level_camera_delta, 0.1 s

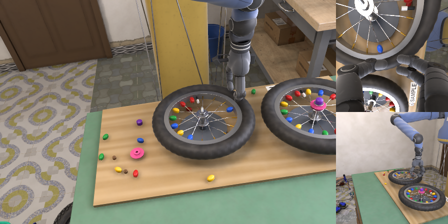R 163 673 813, -4 100 1, -1 -1 100, 21, tips 0 -23 158, 15 21 160, -15 21 160. Camera 789, -8 67 74, 99 11 0

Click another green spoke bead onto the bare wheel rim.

R518501523500531500501t500500500i500500500m500500500
